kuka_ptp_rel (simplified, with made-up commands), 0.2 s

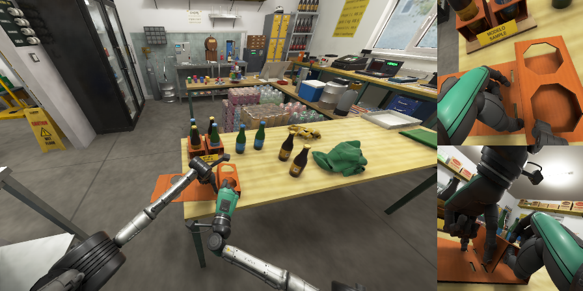R joints 17 15 -65 83 -79 -76 115, 493 -42 62, 86 -12 -50, 46 -26 85, 0, tips 17 39 106, 19 55 105, 6 45 62, -10 43 56, -22 42 51. L joints 36 11 -46 80 15 -74 68, 532 3 27, -12 -32 -94, -92 -31 23, 46, tips 13 -6 125, 16 -91 126, 6 -44 72, -10 -41 64, -21 -39 58. Torso joints 342. Base. Camera 103 -4 593, 79 -3 -61, -4 -100 0

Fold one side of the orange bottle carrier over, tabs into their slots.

R: PTP_REL {A1 0.00, A2 -0.09, A3 -0.05, A4 -0.34, A5 -0.09, A6 0.00, A7 0.28}
L: PTP_REL {A1 0.69, A2 0.01, A3 -1.18, A4 -0.28, A5 -0.22, A6 -0.46, A7 2.45}
L: GRIP(50.6)
